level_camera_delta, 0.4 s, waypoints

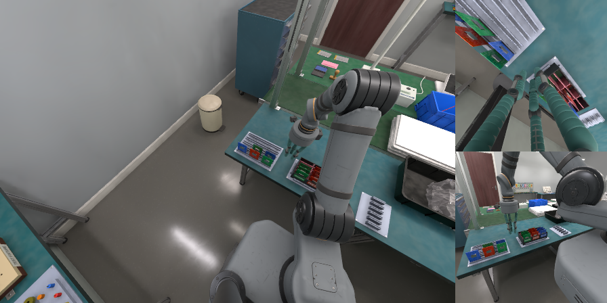R 308 708 433, 0 100 0, 56 0 83, 22. Base. Camera 1584, 0 84 54, 100 0 0

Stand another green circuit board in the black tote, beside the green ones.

R365506563500500500500 B500500500
